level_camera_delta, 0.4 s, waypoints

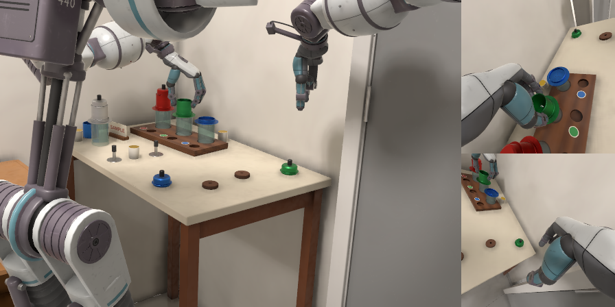R 201 316 1499, -1 100 0, 25 1 97, 50, tips 21 10 153, 21 106 155, 9 54 93. L -138 445 1987, -1 100 1, -100 -2 1, 46, tips 22 -21 154, 34 -88 155, 9 -87 154. Base. Camera 581, 1 30 95, 100 -4 0

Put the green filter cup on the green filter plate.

R499499499500500500501t500500500i500500500m500500500 L500500500500501500504t500503500i500497500m500497500 B500500500
